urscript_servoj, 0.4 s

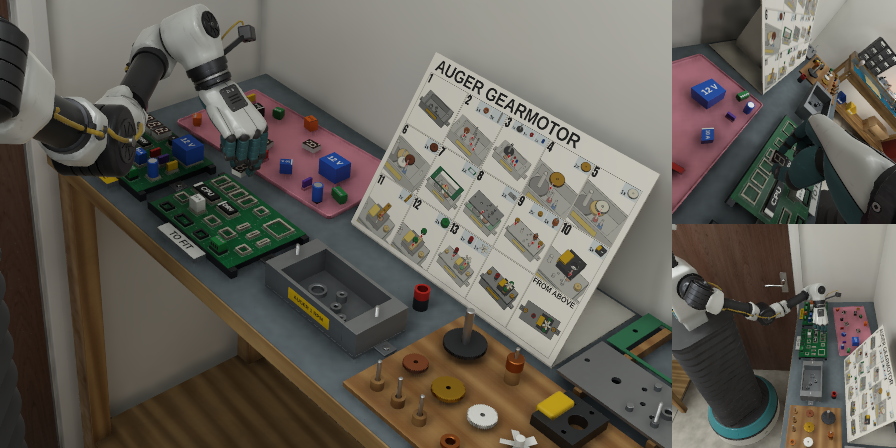R joints 42 10 52 -24 -112 116, 494 -413 78, 1 2 -100, -63 -77 -3, 8, tips 15 30 124, 16 62 125, 7 44 70, -10 40 63, -22 40 56. Torso joints 447. Base. Camera -1002 -555 1039, 81 -1 -58, 4 -100 6
servoj([0.7255, 0.1738, 0.9018, -0.4172, -1.9468, 2.0224])
rq_move(235)
set_thumb([0.015, 0.030, 0.124])
set_index([0.016, 0.062, 0.125])
set_middle([0.007, 0.044, 0.070])
set_ring([-0.010, 0.040, 0.063])
set_little([-0.022, 0.040, 0.056])
set_torso([0.447])
set_base([0.000, 0.000, 0.0000])

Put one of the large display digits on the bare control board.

servoj([0.7200, 0.1763, 0.9127, -0.4150, -1.9507, 2.0200])
rq_move(255)
set_thumb([0.016, 0.034, 0.124])
set_index([0.016, 0.058, 0.124])
set_ring([-0.010, 0.041, 0.063])
set_little([-0.021, 0.040, 0.057])
set_base([0.048, 0.060, -0.1439])
